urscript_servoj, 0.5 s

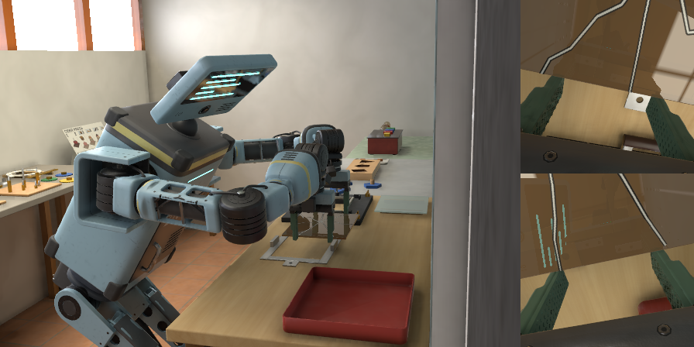R joints 115 15 -74 96 -94 102 -10, 485 -14 80, -1 4 -100, 100 0 -1, 80. L joints 116 50 -74 112 -89 100 -29, 485 237 81, 0 -3 -100, -100 0 0, 80. Torso joints 332. Base. Camera 804 -1430 533, -30 93 -19, 95 30 -4
servoj([2.0095, 0.2601, -1.2917, 1.6813, -1.6469, 1.7887, -0.1693]) # right
rq_move(69) # right
servoj([2.0224, 0.8805, -1.2932, 1.9478, -1.5533, 1.7503, -0.5135]) # left
rq_move(70) # left
set_torso([0.332])
set_base([0.000, 0.000, 0.0000])

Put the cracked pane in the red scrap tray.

servoj([2.0043, 0.2522, -1.2803, 1.6859, -1.6496, 1.7593, -0.1480]) # right
rq_move(70) # right
servoj([2.0167, 0.8747, -1.2827, 1.9522, -1.5359, 1.7232, -0.5030]) # left
set_base([0.009, -0.067, 0.0002])
